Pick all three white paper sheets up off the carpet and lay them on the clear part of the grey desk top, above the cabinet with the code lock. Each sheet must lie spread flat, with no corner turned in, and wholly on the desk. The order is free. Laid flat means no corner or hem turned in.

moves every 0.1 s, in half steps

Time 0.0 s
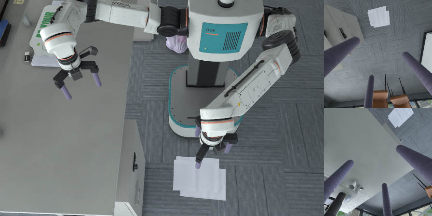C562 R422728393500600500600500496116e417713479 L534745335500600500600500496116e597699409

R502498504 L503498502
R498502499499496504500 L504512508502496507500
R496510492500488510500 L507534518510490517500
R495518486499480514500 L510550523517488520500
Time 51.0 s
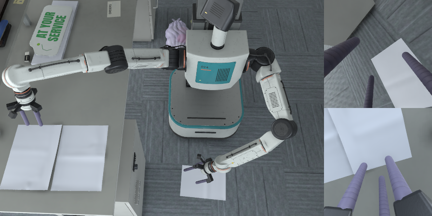C562 R354792387498595468411484458053e443756445 L536955376436577502541532585116e645839398

hold
R502496501
hold
hold
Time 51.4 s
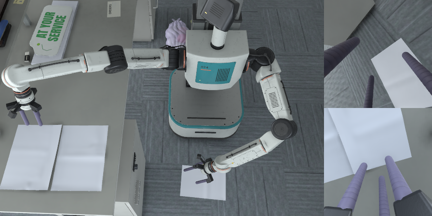C562 R354792387498595468411484458053e443757446 L536955376436577502541532585116e644839398

hold
hold
R506496502
hold
hold
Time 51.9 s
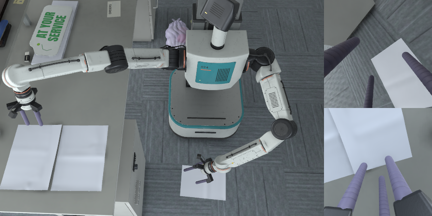C562 R355792387498595468411484458053e443756446 L536955376436577502541532585116e644839398

hold
R541484506500500493506e528480489 L495526496500502500500
R580472507501500488512 L489556494500506500500
R595466506503498490500 L491568496500506500500
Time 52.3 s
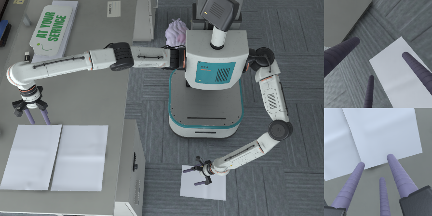C562 R366788387503595468410489458065e451750444 L534963375436577505544532584116e643846400

R596476509504496488505 L492566494500504500500e476578532
R596484509502494487500 L491564496497504500500e475576534
R598486506502492487506 L494564495497504500500
R601490505502490487500e561468505 L494558495
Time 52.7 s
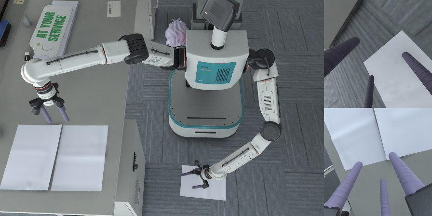C562 R387785388513595470412498453075e467739445 L533978374436576507547532582116e637863407

R605494503501488486505e561470505 L497552498500502500500
R606498502501486486500e557474507 L498544499
R606502502501484486504e551478508 L500536500
R607508500502480484500e547482510 L500524500
